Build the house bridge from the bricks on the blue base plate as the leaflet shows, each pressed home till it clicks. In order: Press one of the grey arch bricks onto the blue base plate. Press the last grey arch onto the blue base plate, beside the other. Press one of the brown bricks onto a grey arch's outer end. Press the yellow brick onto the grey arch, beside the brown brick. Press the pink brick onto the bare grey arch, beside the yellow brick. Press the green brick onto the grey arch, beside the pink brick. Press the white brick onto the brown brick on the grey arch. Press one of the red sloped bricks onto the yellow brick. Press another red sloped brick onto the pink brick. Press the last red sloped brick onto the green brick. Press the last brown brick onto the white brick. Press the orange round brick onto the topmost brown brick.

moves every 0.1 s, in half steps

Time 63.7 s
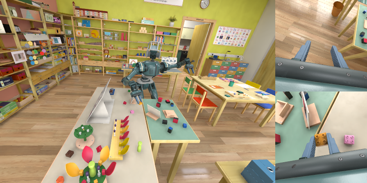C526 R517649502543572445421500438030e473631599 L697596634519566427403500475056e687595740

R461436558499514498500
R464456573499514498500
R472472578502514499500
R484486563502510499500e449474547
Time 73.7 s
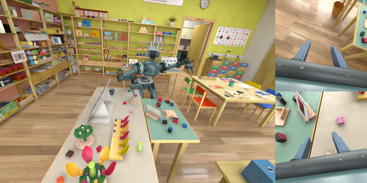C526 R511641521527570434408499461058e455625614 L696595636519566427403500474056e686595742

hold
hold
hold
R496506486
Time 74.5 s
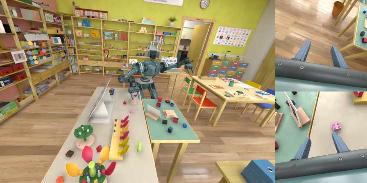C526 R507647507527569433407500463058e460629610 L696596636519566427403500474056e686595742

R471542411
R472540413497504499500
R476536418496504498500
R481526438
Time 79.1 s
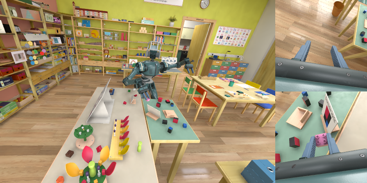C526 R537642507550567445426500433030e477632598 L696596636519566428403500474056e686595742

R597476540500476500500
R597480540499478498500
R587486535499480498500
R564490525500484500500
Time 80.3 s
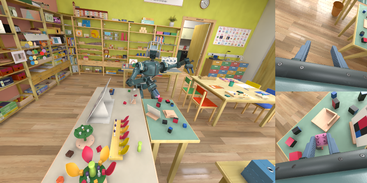C526 R565636519561567457443500418030e488632593 L696596635519566427403500475056e686595742

R500500500 B498500478
B497499469
B497499460
B496500451
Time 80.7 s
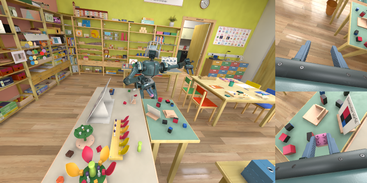C526 R545636521556567451434500425030e478632601 L688596622511566426401500486056e689595731

B495500445
B494500438
B494499433
B494499429
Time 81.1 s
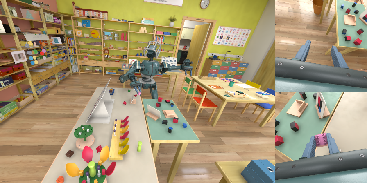C526 R511636530545567441421500439030e462632620 L671596601496566425400500506056e693595708

B494500425
B493500422
B493499421
B493499421
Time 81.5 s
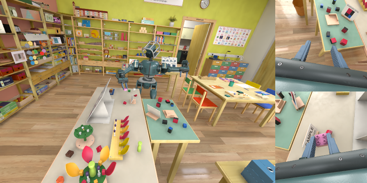C526 R472636549530567432408500460030e446632648 L644596580478566428404500530056e692595679

B493500422
B493500424
B494499427
B494499430
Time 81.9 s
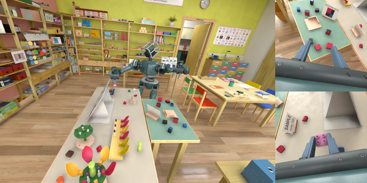C526 R439636577513567427402500482030e437632680 L614596566462566435414500551056e684595651

B495500436
B495500441
B495500449
B496499456
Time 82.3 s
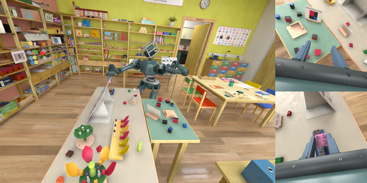C526 R420636602500567425400500500030e436632705 L590596561451566443424500565056e673595631

B497499464
B498500473
B498500482
B499500491
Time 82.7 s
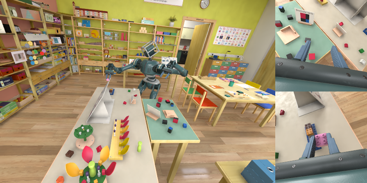C526 R414636613495567426400500507030e437632717 L580596560447566447429500570056e666595623

hold
hold
hold
hold
R502502499
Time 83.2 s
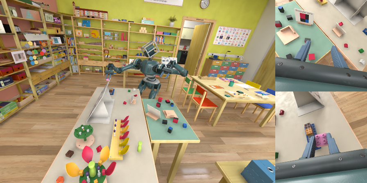C526 R413636613494567426400500507030e437632717 L580596560447566447429500571056e666595622

R507508493500498500500
R518518484500496500500
R534534471500492500500
R545548459500488500500
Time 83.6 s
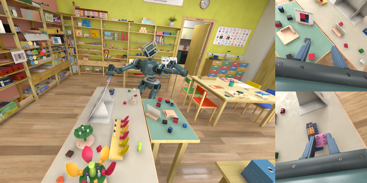C526 R417640610497567426400500504030e438634715 L580596560447566447429500571056e666595622

R551552453500488500500
R550550456500488500500
R540538467500490500500
R525524479500494500500
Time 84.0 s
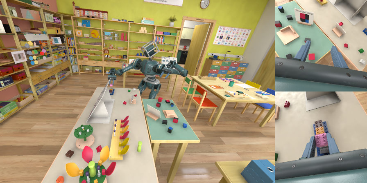C526 R428651600504567426400500495030e442638709 L580596560447566447429500571056e666595622

R511512491
hold
hold
R500498500
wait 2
R501500497
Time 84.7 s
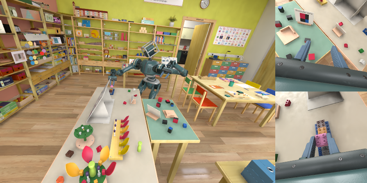C526 R429652599504567426400500494030e443639708 L580596560447566447429500571056e666595622

hold
hold
R500498500
hold
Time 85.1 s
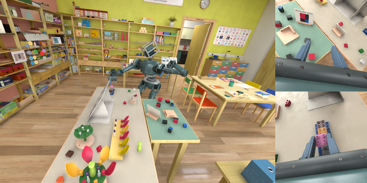C526 R429652599504567426400500494030e443639708 L580596560447566447429500571056e666595622

hold
R497510495
R496520491
R497530492
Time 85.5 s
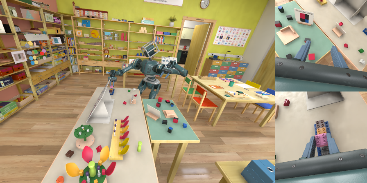C526 R429655598505567426400500494030e443639707 L580596560447566447429500571056e666595622

R498534494
R500528496
R501520497
R499510498
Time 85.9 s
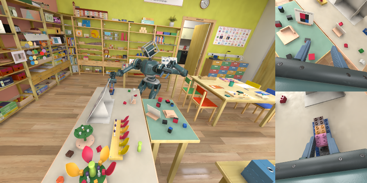C526 R429661597504567426400500494030e445641707 L580596560447566447429500571056e666595622

hold
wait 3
R502500499
R502502499
R502506499
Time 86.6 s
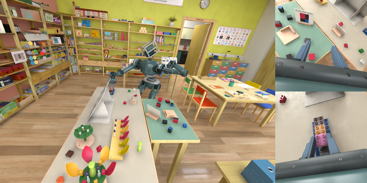C526 R429661597504567426400500494030e445641707 L580596560447566447429500571056e666595622

R500510500
R500516500
R500524500503500501500
R498538501507500500500
